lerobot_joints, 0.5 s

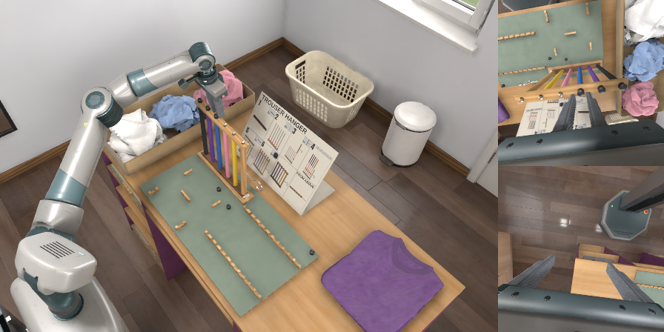R joints 31 109 -8 125 -63 100 -149, 332 -505 312, 0 0 -100, 0 100 0, 128. L joints 116 39 -103 59 103 -94 19, 754 400 354, 17 0 -99, 0 100 0, 26. Torso joints 657. Base. Camera 143 -552 1442, 39 49 -78, 79 -62 0
{"right_j1.pos": 31.1, "right_j2.pos": 108.5, "right_j3.pos": -8.4, "right_j4.pos": 124.6, "right_j5.pos": -63.0, "right_j6.pos": 99.6, "right_j7.pos": -149.5, "right_grip.pos": 100, "left_j1.pos": 116.4, "left_j2.pos": 38.9, "left_j3.pos": -103.1, "left_j4.pos": 59.3, "left_j5.pos": 102.5, "left_j6.pos": -94.3, "left_j7.pos": 19.2, "left_grip.pos": 20, "t1.pos": 657.0, "forward.pos": 0.0, "left.pos": 0.0, "turn_left.pos": 0.0}

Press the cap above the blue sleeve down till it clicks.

{"right_j1.pos": 31.2, "right_j2.pos": 108.5, "right_j3.pos": -8.7, "right_j4.pos": 124.7, "right_j5.pos": -63.1, "right_j6.pos": 99.5, "right_j7.pos": -149.5, "right_grip.pos": 100, "left_j1.pos": 116.6, "left_j2.pos": 39.6, "left_j3.pos": -104.5, "left_j4.pos": 61.0, "left_j5.pos": 103.2, "left_j6.pos": -93.0, "left_j7.pos": 20.0, "left_grip.pos": 20, "t1.pos": 657.7, "forward.pos": 0.0, "left.pos": 0.0, "turn_left.pos": 0.0}
